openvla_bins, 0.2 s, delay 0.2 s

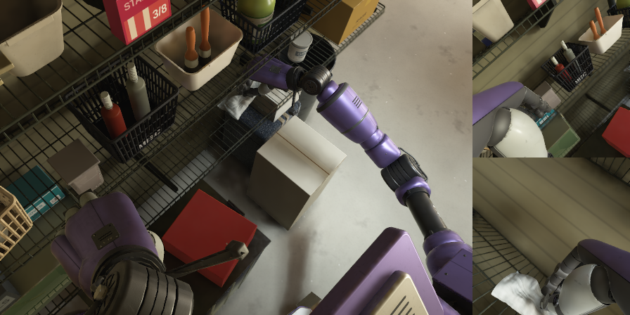R 34 -275 1636, -41 24 88, -77 -61 -19, 0, tips 26 71 218, 37 93 221, 7 88 219, -22 88 213, -48 92 191. L -193 177 747, -7 46 88, 60 73 -33, 168, tips 26 19 216, 37 -182 218, 7 -183 219, -22 -184 213, -49 -181 180. Camera 1994, 7 -46 -88

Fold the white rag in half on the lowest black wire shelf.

120 123 136 120 142 118 0 128 128 128 128 128 128 128 128 128 128 128 128 128 128 128 128 128 128 128 128 128 255 128 128 128 128 128 128 128 128 128 128 128 128 128 128 128
